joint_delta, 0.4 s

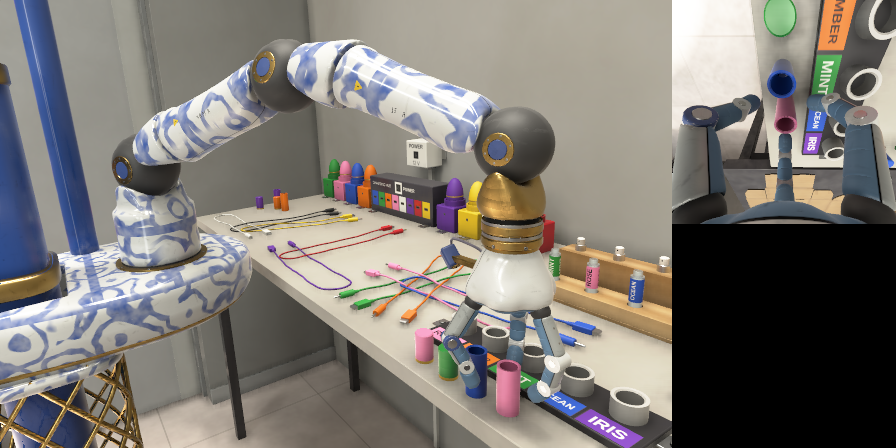R joints 58 63 -19 51 17 68 -43, 312 -573 48, -1 -1 -100, 86 -51 0, 58, tips 0 -39 146, 33 19 146, -30 19 146. Torso joints 553. Base. Camera -71 -895 360, 47 84 -26, 86 -50 -7

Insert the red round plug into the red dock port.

R500497500499499503500498t500503501i499500501m498499501 B500500500
